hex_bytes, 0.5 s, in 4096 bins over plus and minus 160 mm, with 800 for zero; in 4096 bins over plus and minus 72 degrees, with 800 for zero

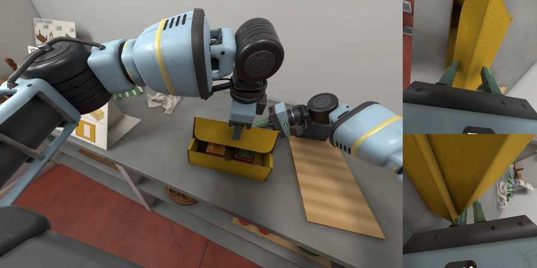R 189 382 409, -79 58 21, -56 -82 14, 15. L 98 280 310, 6 97 22, 23 -23 94, 52. Base. Camera 1220, 0 71 71, 100 0 0

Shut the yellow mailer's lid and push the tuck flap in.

800800800800800800DE17FF6BC95163F7F9804889800800800
